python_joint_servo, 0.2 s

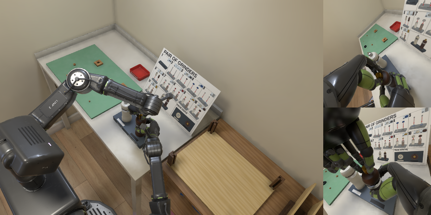R joints 51 20 -52 99 -129 52 -109, 519 93 109, -12 81 -57, 99 15 0, 41, tips 15 18 124, 24 73 125, 6 74 125, -10 43 56, -22 42 51. L joints 118 6 -115 73 101 -109 143, 519 100 183, 1 1 -100, -7 -100 -1, 12, tips 13 -31 124, 25 -58 126, 6 -58 125, -10 -42 56, -22 -42 51. Torso joints 322. Base. Camera 82 -448 1113, 46 44 -78, 75 -65 7
right.servo_j([0.898, 0.348, -0.902, 1.736, -2.254, 0.901, -1.899])
right.gripper.move(0.041)
right.move_thumb(0.015, 0.018, 0.124)
right.move_index(0.024, 0.073, 0.125)
right.move_middle(0.006, 0.074, 0.125)
right.move_ring(-0.010, 0.043, 0.056)
right.move_little(-0.022, 0.042, 0.051)
left.servo_j([2.057, 0.103, -2.006, 1.282, 1.756, -1.909, 2.492])
left.gripper.move(0.012)
left.move_thumb(0.013, -0.031, 0.124)
left.move_index(0.025, -0.058, 0.126)
left.move_middle(0.006, -0.058, 0.125)
left.move_ring(-0.010, -0.042, 0.056)
left.move_little(-0.022, -0.042, 0.051)
torso.move(0.322)
base.move(0.000, 0.000, 0.000)

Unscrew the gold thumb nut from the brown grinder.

right.servo_j([0.896, 0.349, -0.902, 1.739, -2.256, 0.900, -1.899])
right.gripper.move(0.027)
right.move_thumb(0.017, 0.049, 0.115)
right.move_index(0.022, 0.058, 0.121)
right.move_middle(0.005, 0.057, 0.119)
right.move_ring(-0.011, 0.042, 0.056)
right.move_little(-0.021, 0.041, 0.052)
left.servo_j([2.042, 0.022, -2.074, 1.090, 1.915, -1.986, 2.655])
left.gripper.move(0.000)
left.move_thumb(0.018, -0.047, 0.119)
left.move_index(0.022, -0.047, 0.122)
left.move_middle(0.006, -0.052, 0.122)
left.move_ring(-0.010, -0.044, 0.056)
left.move_little(-0.021, -0.042, 0.050)
